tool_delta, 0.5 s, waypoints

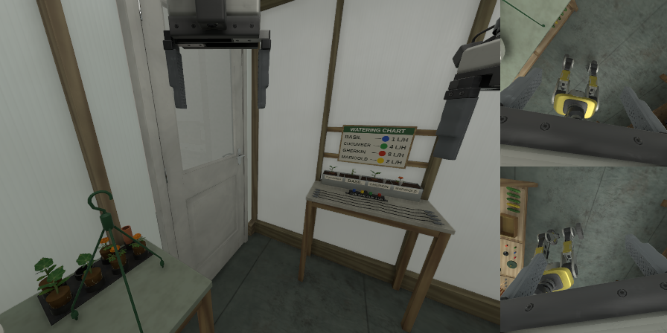R 317 42 214, 0 100 0, 100 0 0, 110. L -44 -22 268, 0 100 0, 100 0 0, 110. Base. Head 0 17. Camera 1359, 0 29 96, 100 0 0

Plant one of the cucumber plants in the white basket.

R500499500 L500499500 B630504535
